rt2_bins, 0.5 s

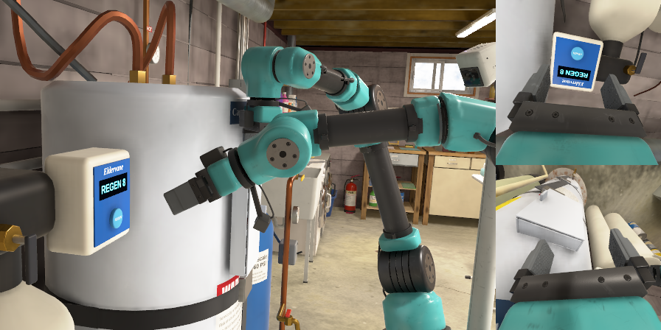R 506 -157 1349, 0 0 -100, 0 100 0, 94. L 723 24 1302, 70 -51 -49, 59 81 0, 86. Camera 934 789 1474, -38 -91 -14, -92 38 4

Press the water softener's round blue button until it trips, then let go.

0 128 128 128 128 128 128 0 127 129 129 128 128 128 0
